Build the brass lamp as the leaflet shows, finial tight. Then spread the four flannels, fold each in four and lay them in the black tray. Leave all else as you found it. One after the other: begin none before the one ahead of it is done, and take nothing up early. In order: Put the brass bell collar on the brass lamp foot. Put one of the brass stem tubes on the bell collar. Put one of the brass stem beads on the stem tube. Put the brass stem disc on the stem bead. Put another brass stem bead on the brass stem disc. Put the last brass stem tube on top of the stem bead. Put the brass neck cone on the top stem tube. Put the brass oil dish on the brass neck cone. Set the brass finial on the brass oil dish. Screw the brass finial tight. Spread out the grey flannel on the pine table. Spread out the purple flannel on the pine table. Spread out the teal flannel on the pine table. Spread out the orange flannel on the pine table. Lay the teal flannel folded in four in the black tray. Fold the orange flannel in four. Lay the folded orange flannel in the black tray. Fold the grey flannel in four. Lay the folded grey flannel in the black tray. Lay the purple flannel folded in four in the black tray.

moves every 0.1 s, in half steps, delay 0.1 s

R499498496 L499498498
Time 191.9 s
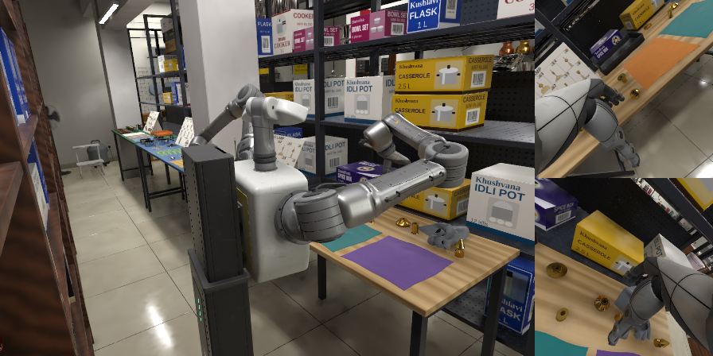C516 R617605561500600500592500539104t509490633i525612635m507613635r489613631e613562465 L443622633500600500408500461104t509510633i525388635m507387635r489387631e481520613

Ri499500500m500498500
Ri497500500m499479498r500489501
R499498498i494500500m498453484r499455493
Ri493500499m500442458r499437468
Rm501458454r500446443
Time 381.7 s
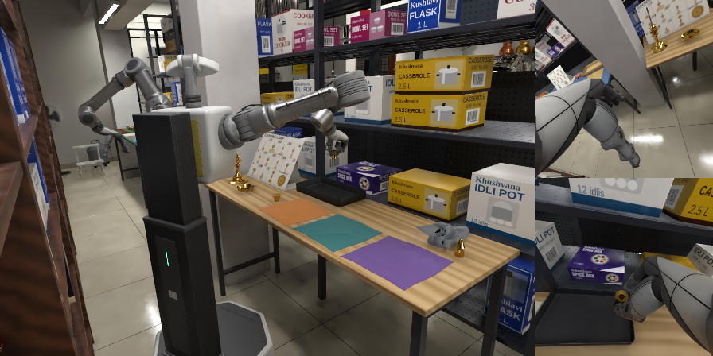C516 R571587642488591540596500527007t516533634i517564635m507549567r489546560e568513535 L297583684500600500445500416104t509510633i525388635m507387635r489387631e339482689

R435482554500480500500t500518495
R433484554500482500500t500518495e511488565
R435484554501484502500t500518495e508486568
R435482554501482502500t500518494e504488569
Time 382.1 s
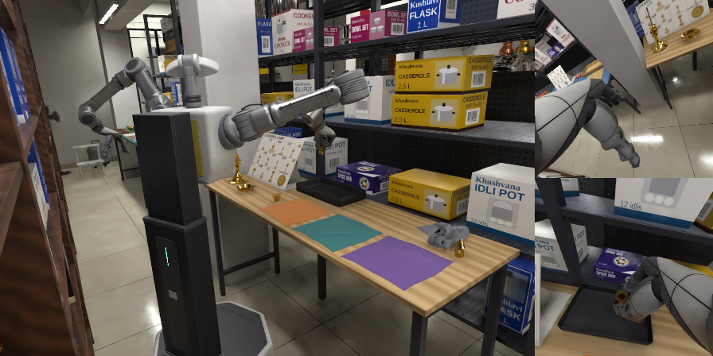C516 R557584654483591538591500541007t516533634i517564635m507549567r489546560e570510549 L296583684500600500445500416104t509510633i525388635m507387635r489387631e340482689

R435484554502482499500t500518494
R433484554502482499500t500518494
R433482554501482502500t500517495
R437482553501484502500t500517495
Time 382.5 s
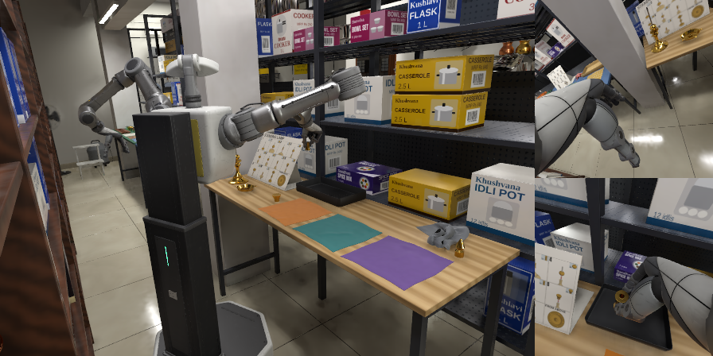C516 R542581667478591536585500553007t516534634i517564635m507549567r489546560e571509564 L296583684500600500445500416104t509510633i525388635m507387635r489387631e339482689

R437484553500484500500t500517495
R435484554502482499500t500517494e486490574
R433482554503482501500t500517494
R435484554501484502500t500517494
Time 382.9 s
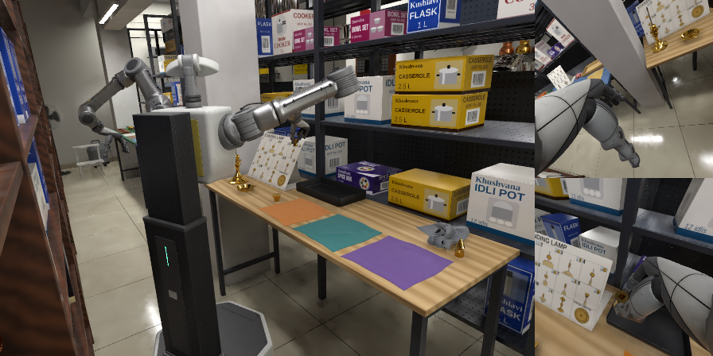C516 R527577680474591532577500563007t516533634i517564635m507549567r489546560e568507580 L296583684500600500445500416104t509510633i525388635m507387635r489387631e339482689

R434484552500484500500t500517495
R434486552502484499500t500517495
R434486552503484501500t500517495e473496569
R432488551503486501500t500518495e470496570
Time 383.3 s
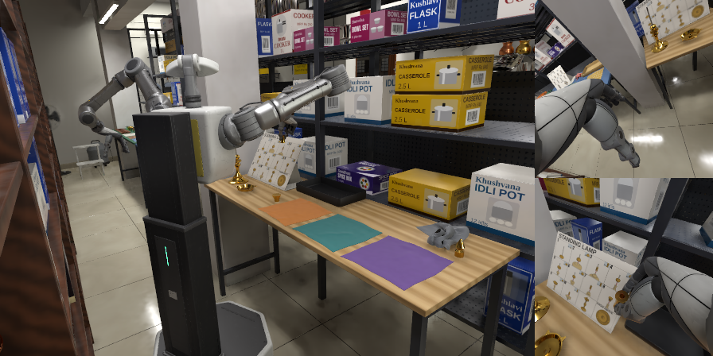C516 R512575692470591529569500572007t516533634i517564635m507549567r489546560e563506596 L296583684500600500445500416104t509510633i525388635m507387635r489387631e339482689

R432490551500488500500t500518495e466500572
R432492551500488500500t500518495e464500568
R432490551503486501500t500517495
R434490550503486501500t500517494
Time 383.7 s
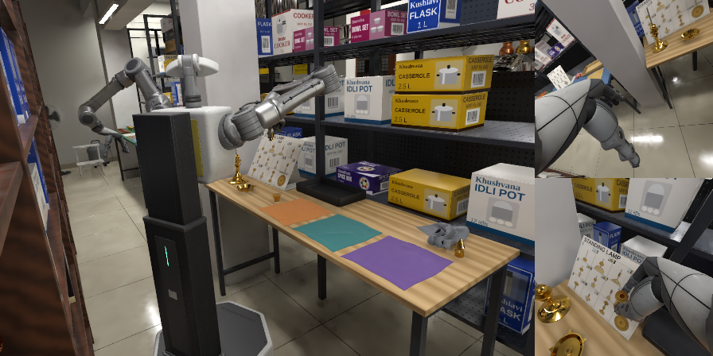C516 R497573704467591525561500579007t516533634i517564635m507549567r489546560e555506611 L296583684500600500445500416104t509510633i525388635m507387635r489387631e339482689

R434490550503488501500t500517494
R432490551503488501500t500518494
R432490551500488500500t500517495
R431490549500488500500t500517495
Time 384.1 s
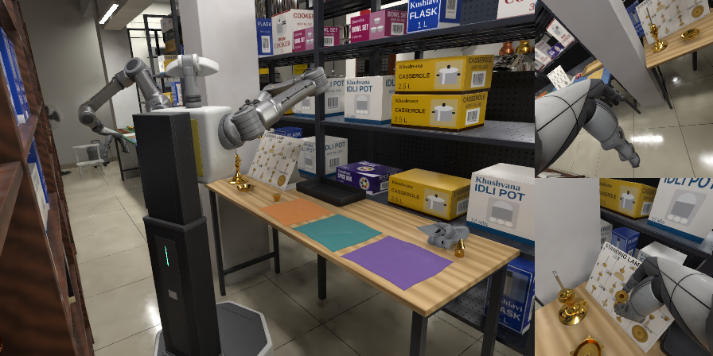C516 R482571716464591522553500585007t516533634i517564635m507549567r489546560e545507624 L296583684500600500445500416104t509510633i525388635m507387635r489387631e339482689

R432490551503488501500t500517495
R433490552503488501500t500517495
R435492554503490501500t500517495
R438494555503492501500t500518495
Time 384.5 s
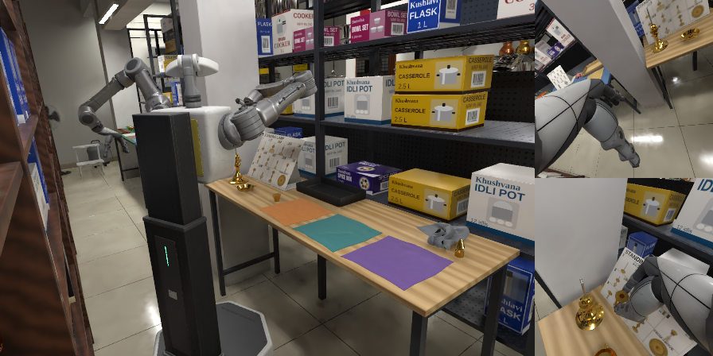C516 R466570728463591518545501589007t516533634i517564635m507549567r489546560e534510636 L296583684500600500445500416104t509510633i525388635m507387635r489387631e340482689

R441496558503494501500t500518495
R444498561502496499500t500518495
R444502561502496499500t500517495
R452508551t500517494
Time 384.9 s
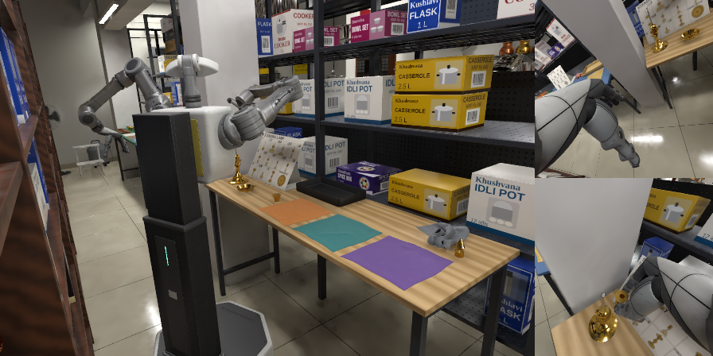C516 R453570741462591516541501591007t516533634i517564635m507549567r489546560e519515646 L296583684500600500445500416104t509510633i525388635m507387635r489387631e340482689

R467512537t500517494
R485508521503500501500t500518494
R496502506t500517495
Rt500517495
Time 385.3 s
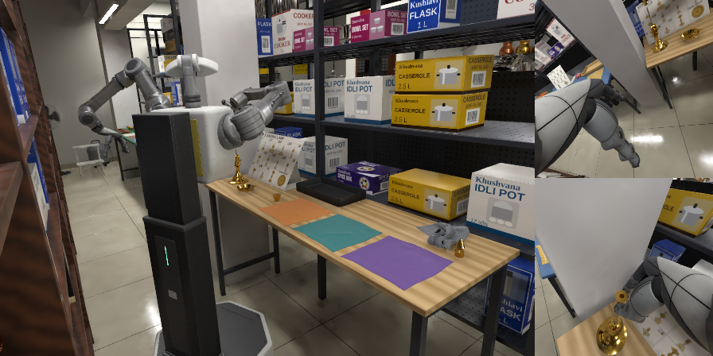C516 R446572749461591516540501592007t516533634i517564635m507549567r489546560e512519650 L296583684500600500445500416104t509510633i525388635m507387635r489387631e340482689

Rt500517495
Rt500517495
Rt500517495
Rt500518495
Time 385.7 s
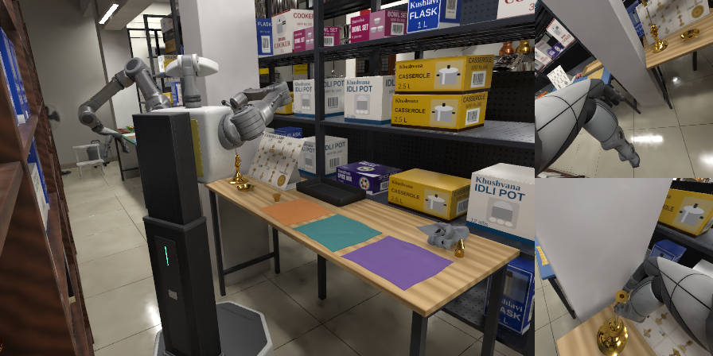C516 R446573749461591517540500592007t516533634i517564635m507549567r489546560e512519650 L296583684500600500445500416104t509510633i525388635m507387635r489387631e340482689

R502496495t500518495
Rt500518495
R502496493t499517494
Rt499517494
Rt499517494
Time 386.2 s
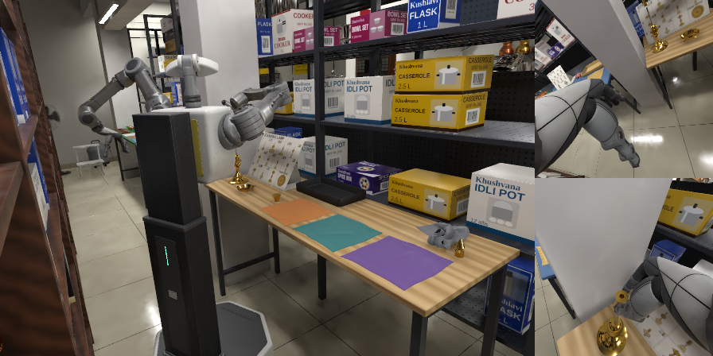C516 R447572749461591517540500592007t516533634i517564635m507549567r489546560e512519650 L296583684500600500445500416104t509510633i525388635m507387635r489387631e340482689

R501498497t499517495
R501502497t499517495
R503504497t499517495
R503506497497500499500t499518495
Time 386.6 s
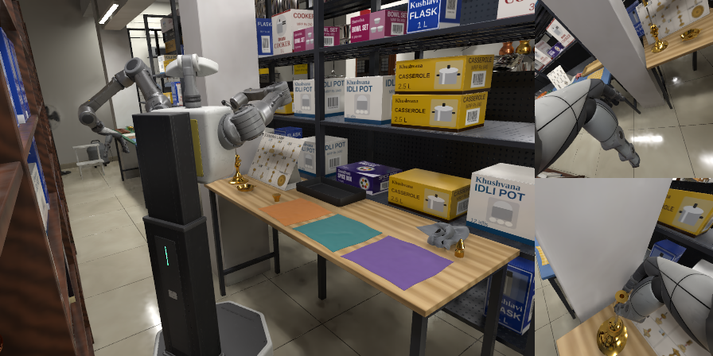C516 R447573749461591517540500592007t516533634i517564635m507549567r489546560e512519650 L296583684500600500445500416104t509510633i525388635m507387635r489387631e340482689

R503506497t499518495
R501502497t499518495
Rt499517494
Rt499517494
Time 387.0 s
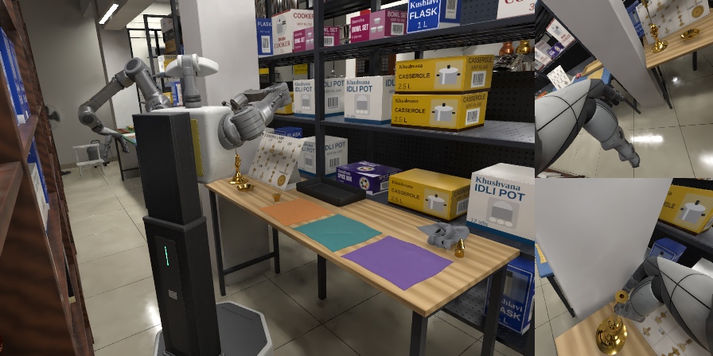C516 R447574749462591515540501592007t516533634i517564635m507549567r489546560e512520650 L296583684500600500445500416104t509510633i525388635m507387635r489387631e340482689

Rt499518494
R500498496t499517495
R500500496t499517495
R500502496t499517495
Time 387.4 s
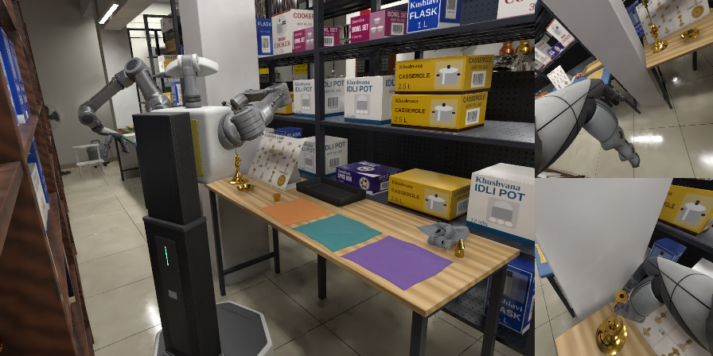C516 R447574749462591515540501592007t516533634i517564635m507549567r489546560e512520650 L296583684500600500445500416104t509510633i525388635m507387635r489387631e340482689

R499504496t499518495
R499506496t499518495
R500506496t499518495
Rt499517494
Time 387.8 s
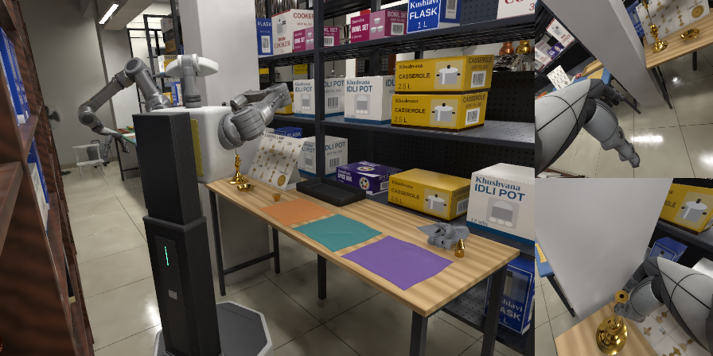C516 R447576749462591515540501592007t516533634i517564635m507549567r489546560e512521650 L296583684500600500445500416104t509510633i525388635m507387635r489387631e340482689

R501500497t499517494
Rt499517494
R500498496t499517495
Rt499517495
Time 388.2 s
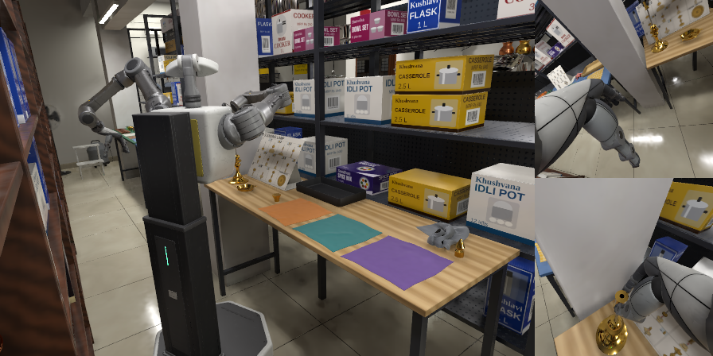C516 R447577749462591515540501592007t516533634i517564635m507549567r489546560e512521650 L296583684500600500445500416104t509510633i525388635m507387635r489387631e340482689

Rt499517495
R500504496t499518495
R500516496t499518495
R500528496t499518495
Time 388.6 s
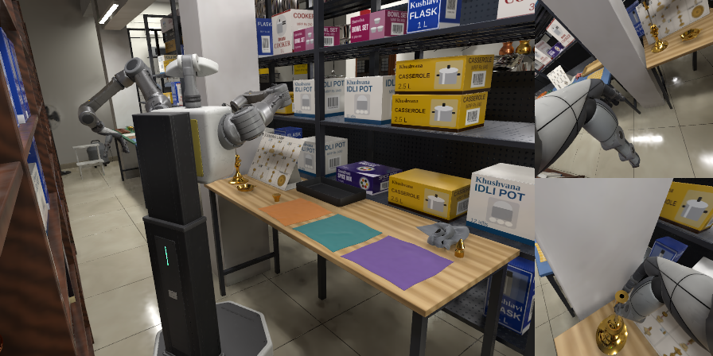C516 R447578749462591516540501592007t516533634i517564635m507549567r489546560e512522651 L296583684500600500445500416104t509510633i525388635m507387635r489387631e340482689

R500536496t499517494
R500540496t499517494
R500540496t499517494
R500540496t499517495
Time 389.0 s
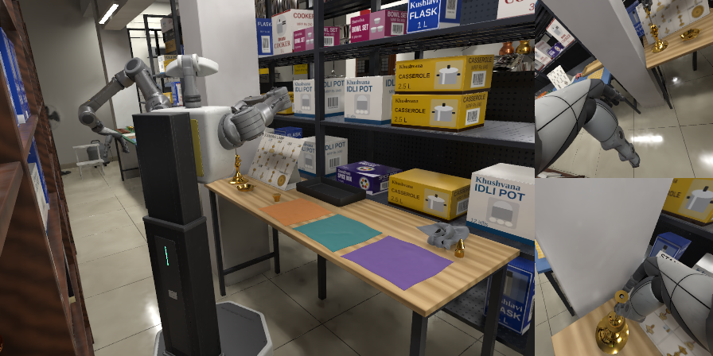C516 R447587749462591515540501592007t516533634i517564635m507549567r489546560e512526651 L296583684500600500445500416104t509510633i525388635m507387635r489387631e340482689

R500540496t499517495
R502540495t499517495
R500538496t499517495
R500530496t499517495
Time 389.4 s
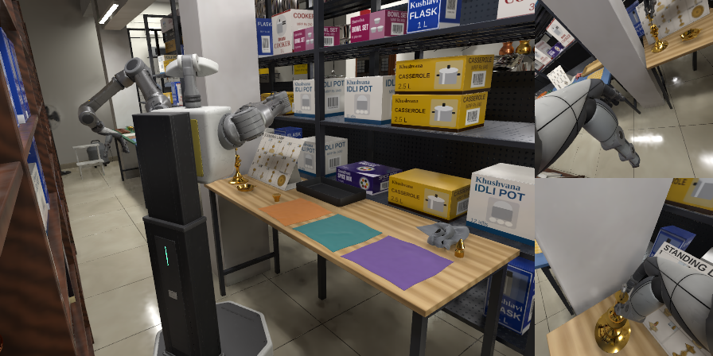C516 R447596749462591515540501592007t516533634i517564635m507549567r489546560e511531652 L296583684500600500445500416104t509510633i525388635m507387635r489387631e340482689

R500522496t499517495
R500510496t499517495
Rt499517495
Rt499517495
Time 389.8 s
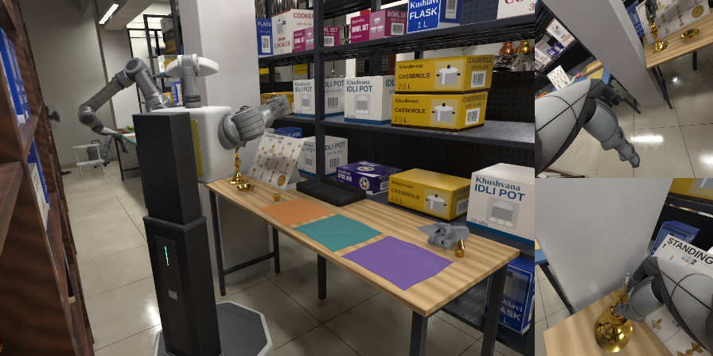C516 R447600749462591515540501592007t516533634i517564635m507549567r489546560e511533652 L296583684500600500445500416104t509510633i525388635m507387635r489387631e340482689

Rt499517495
Rt499513496i502487496
Rt500505499i501495499
Rt500499500i500501500
hold
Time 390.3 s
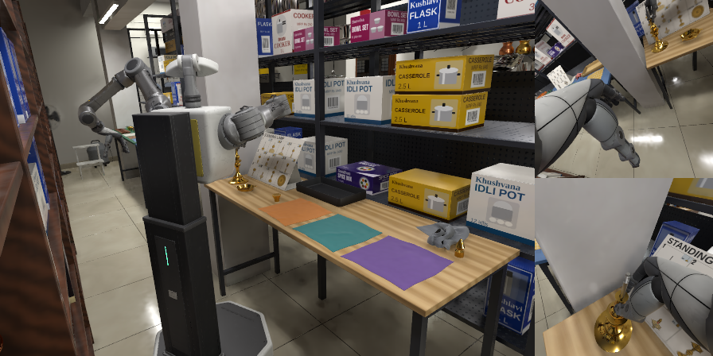C516 R447600749462591515540501592008t516532634i517565636m507549567r489546560e511533652 L296583684500600500445500416104t509510633i525388635m507387635r489387631e340482689

Rt500499500
Ri500501500
Rt500497500i500503500
Rt499494499i499509499m500499503r500499503
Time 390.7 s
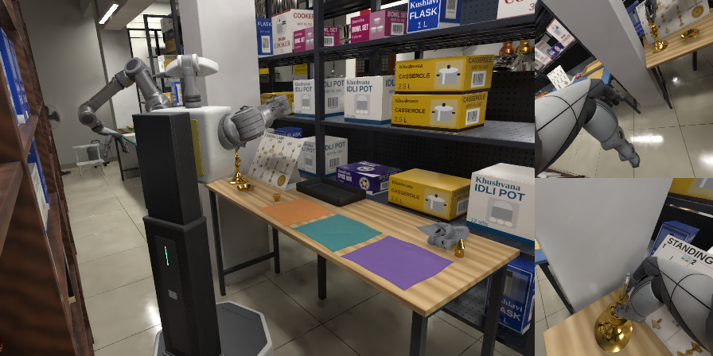C516 R447600749462591515540501592011t515531634i517567636m507549567r489546560e511533652 L296583684500600500445500416104t509510633i525388635m507387635r489387631e340482689

Rt498491500i499511500m500499505r500498506
Rt498490500i499511500m500499509r500498508
Rt499494500i500507500r500498507
Rm500500506r500499505
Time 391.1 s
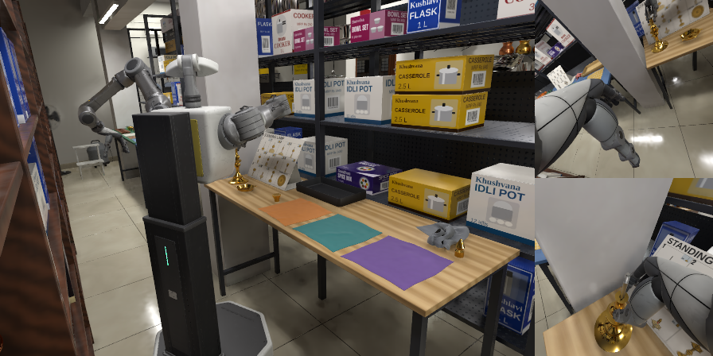C516 R447600749462591515540501592027t514520634i516580636m507547576r489544568e511533652 L296583684500600500445500416104t509510633i525388635m507387635r489387631e340482689

Rm500499503r500500503
Rm500500503
hold
hold
R515490490t500498500i500502500
